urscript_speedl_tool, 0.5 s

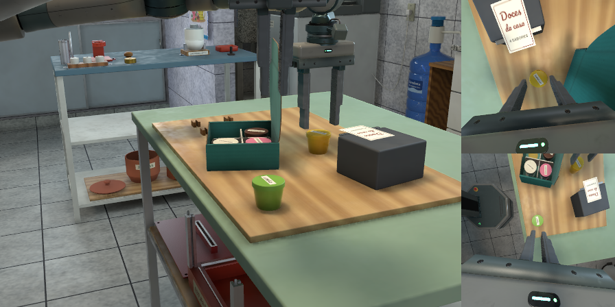R 60 151 760, 0 98 19, 100 0 4, 16. L 184 295 1079, 0 100 0, -94 0 -35, 62. Base. Camera 377, -1 32 95, 100 2 0

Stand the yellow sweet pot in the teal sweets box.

speedl(in_tool([0.000, 0.000, 0.000, 0.00, 0.00, 0.00]), a=5) # right
rq_move(224) # right
speedl(in_tool([-0.003, 0.000, 0.034, 0.00, 0.00, 0.00]), a=5) # left
rq_move(132) # left
set_base([0.000, 0.000, 0.000])
